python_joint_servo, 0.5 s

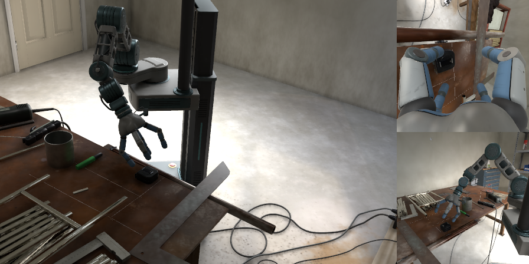R joints -37 -37 36 110 -36 11 -3, 128 579 113, -47 44 -76, 9 89 46, 114, tips 0 -67 158, 66 0 158, 0 66 158, -66 0 158. Torso joints 535. Camera 235 1926 1002, -18 -84 -50, -98 17 7
arm.servo_j([-0.645, -0.647, 0.630, 1.912, -0.627, 0.191, -0.061])
arm.gripper.move(0.114)
arm.move_thumb(0.000, -0.067, 0.158)
arm.move_index(0.066, 0.000, 0.158)
arm.move_middle(0.000, 0.066, 0.158)
arm.move_ring(-0.066, 0.000, 0.158)
torso.move(0.535)

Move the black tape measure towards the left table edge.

arm.servo_j([-0.696, -0.642, 0.784, 1.855, -0.602, 0.071, -0.079])
arm.gripper.move(0.091)
arm.move_thumb(0.000, -0.058, 0.157)
arm.move_index(0.055, 0.000, 0.157)
arm.move_middle(0.000, 0.055, 0.157)
arm.move_ring(-0.055, 0.000, 0.157)
